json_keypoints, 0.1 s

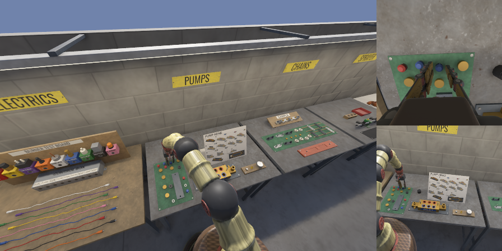R 645 397 35, 0 0 -100, 36 -93 0, 36. Base. Camera 64 204 1056, 72 4 -69, 7 -100 0
{"arm": {"points": [644.2, 397.6, 155.2, 634.8, 423.4, 35.1, 654.6, 371.4, 35.3]}, "base": [0.0, 0.0, 0.000]}

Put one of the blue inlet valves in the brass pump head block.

{"arm": {"points": [644.3, 397.5, 150.2, 635.1, 423.3, 30.1, 654.9, 371.3, 30.3]}}
